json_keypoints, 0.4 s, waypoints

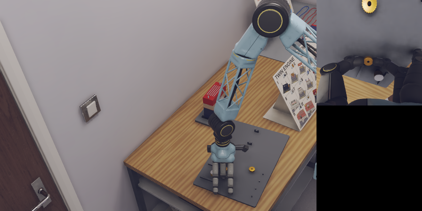R 547 248 12, 0 0 -100, -54 84 0, 19, tips 0 -25 157, 30 120 161, 0 17 160, -30 119 161. Camera -174 1180 1424, 58 -50 -65, -73 -66 -14
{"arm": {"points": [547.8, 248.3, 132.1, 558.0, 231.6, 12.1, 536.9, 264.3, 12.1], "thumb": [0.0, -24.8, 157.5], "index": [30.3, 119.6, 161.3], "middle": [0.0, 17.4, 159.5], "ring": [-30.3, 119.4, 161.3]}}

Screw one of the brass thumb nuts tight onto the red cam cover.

{"arm": {"points": [554.2, 240.6, 152.1, 560.6, 230.4, 32.1, 547.7, 250.6, 32.1], "thumb": [0.0, -18.9, 154.6], "index": [30.3, 106.6, 169.9], "middle": [0.0, 7.6, 155.5], "ring": [-30.3, 106.4, 170.0]}}
